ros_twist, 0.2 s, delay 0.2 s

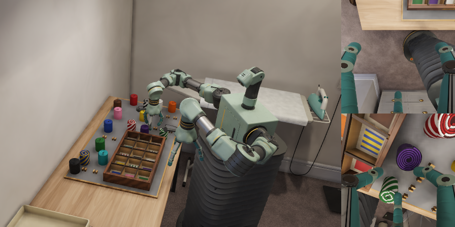R 391 -366 910, 0 0 -100, -51 -86 0, 65, tips 0 -40 147, 36 20 146, -35 20 147. L 422 163 1126, 0 0 -100, 0 -100 0, 142, tips 0 82 147, 71 -41 147, -71 -41 147. Base. Camera 900 1118 2014, -32 -78 -54, -94 32 10

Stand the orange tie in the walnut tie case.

right_twist: {linear: {x: -0.154, y: -0.179, z: 0.015}, angular: {x: -0.01, y: -0.04, z: -0.04}}
right_gripper: {position: 0.064}
right_thumb: {thumb_x: 0.000, thumb_y: 0.000, thumb_z: 0.000}
right_index: {index_x: 0.000, index_y: 0.000, index_z: 0.000}
right_middle: {middle_x: 0.000, middle_y: 0.000, middle_z: 0.000}
left_twist: {linear: {x: 0.000, y: 0.000, z: 0.000}, angular: {x: 0.00, y: 0.00, z: 0.00}}
left_gripper: {position: 0.142}
left_thumb: {thumb_x: 0.000, thumb_y: 0.000, thumb_z: 0.000}
left_index: {index_x: 0.000, index_y: 0.000, index_z: 0.000}
left_middle: {middle_x: 0.000, middle_y: 0.000, middle_z: 0.000}
cmd_vel: {linear: {x: 0.000, y: 0.000}, angular: {z: 0.00}}
